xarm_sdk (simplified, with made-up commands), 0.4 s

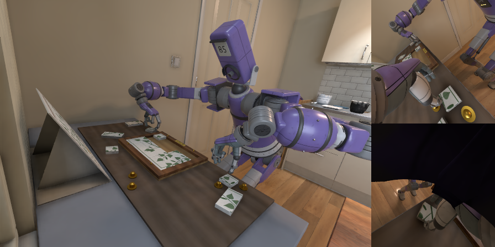R 447 -314 43, 0 0 -100, -56 83 0, 56, tips 15 11 124, 24 82 125, 6 83 125, -10 40 66. L 390 222 72, 2 0 -100, -2 100 0, 54, tips 15 -12 125, 24 -81 126, 7 -81 126, -10 -40 66. Base. Camera 838 597 383, -54 -79 -30, -84 54 11
right.set_servo_cartesian([447.2, -314.2, 42.9, 179.9, -0.1, -145.7])
right.set_gripper_position(495)
right.move_thumb(14.8, 11.4, 124.3)
right.move_index(23.7, 81.9, 125.2)
right.move_middle(6.2, 82.6, 124.9)
right.move_ring(-10.0, 40.1, 65.6)
left.set_servo_cartesian([389.7, 222.4, 72.2, 179.7, 1.1, -178.6])
left.set_gripper_position(476)
left.move_thumb(14.7, -12.3, 124.6)
left.move_index(23.9, -81.0, 125.5)
left.move_middle(6.6, -81.2, 125.7)
left.move_ring(-9.9, -40.1, 65.9)
base.move(0.0, 0.0, 0.0)

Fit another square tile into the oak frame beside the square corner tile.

right.set_servo_cartesian([447.3, -314.4, 42.5, 180.0, -0.1, -145.7])
right.set_gripper_position(497)
right.move_thumb(14.9, 11.2, 124.3)
right.move_index(23.7, 81.5, 125.2)
right.move_ring(-10.0, 40.5, 64.9)
left.set_servo_cartesian([377.8, 245.8, 43.1, 179.9, -0.2, -171.8])
left.move_thumb(14.6, -12.5, 124.6)
left.move_index(23.8, -81.4, 125.5)
left.move_middle(6.6, -81.4, 125.7)
left.move_ring(-9.9, -40.6, 66.0)
base.move(-0.2, 0.1, 0.0)
